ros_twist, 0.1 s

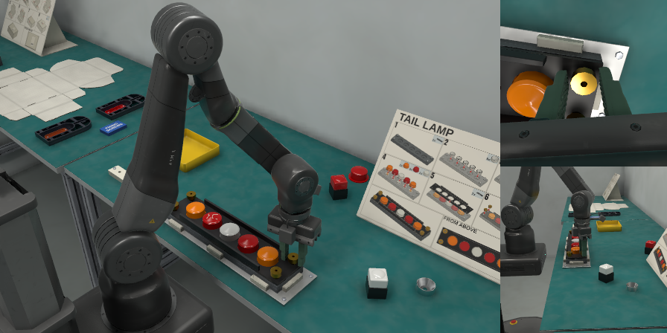R 368 -185 56, 0 0 -100, 23 -97 0, 32. Base. Camera -335 -735 902, 60 58 -55, 69 -73 -2

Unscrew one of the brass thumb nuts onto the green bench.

twist: {linear: {x: -0.006, y: 0.001, z: 0.001}, angular: {x: 0.00, y: 0.00, z: -2.09}}
gripper: {position: 0.032}
cmd_vel: {linear: {x: 0.000, y: 0.000}, angular: {z: 0.00}}
